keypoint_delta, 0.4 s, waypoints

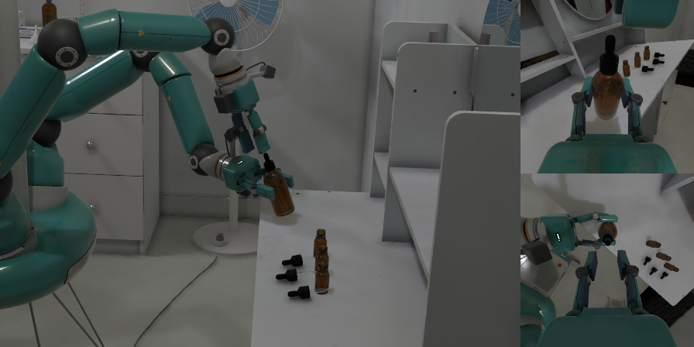R 7 510 1668, 35 94 4, 67 -22 -71, 34. L 58 601 1679, 69 -1 -73, -70 28 -66, 43. Camera 685, 1 32 95, 100 -3 0

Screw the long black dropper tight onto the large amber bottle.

R449496461493503492506498509 L556497508506499505493503492
